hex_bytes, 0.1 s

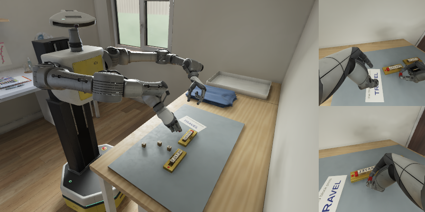R 119 567 752, 54 82 17, 32 -1 -95, 5, tips 16 34 134, 17 63 135, 7 47 74, -11 44 65. L 211 470 891, -34 82 -45, -83 -5 55, 26, tips 14 -21 134, 16 -81 135, 7 -47 80, -11 -43 71. Base. Camera 622, 1 50 87, 100 -2 0

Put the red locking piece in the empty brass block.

7DA8AD76682B807767FFF8008008008008008008008007F4800800800800800800800800800BE8800800800800800800800800800800800800800800800
